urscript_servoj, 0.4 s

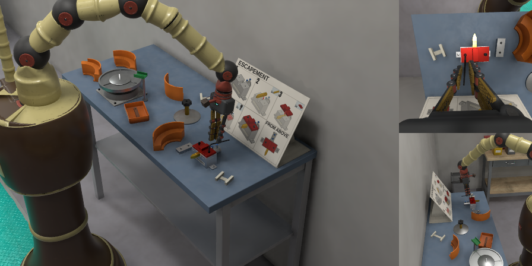R joints 33 46 23 66 -7 52 -36, 582 -395 118, -16 -1 -99, -12 99 1, 18. Torso joints 389. Base. Camera -356 -1879 1380, 41 71 -58, 86 -51 -1
servoj([0.5839, 0.7978, 0.4036, 1.1526, -0.1199, 0.9107, -0.6225])
rq_move(220)
set_torso([0.389])
set_base([0.000, 0.000, 0.0000])

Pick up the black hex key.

servoj([0.5844, 0.8018, 0.4044, 1.1502, -0.1195, 0.9069, -0.6155])
set_base([0.000, 0.000, 0.0001])
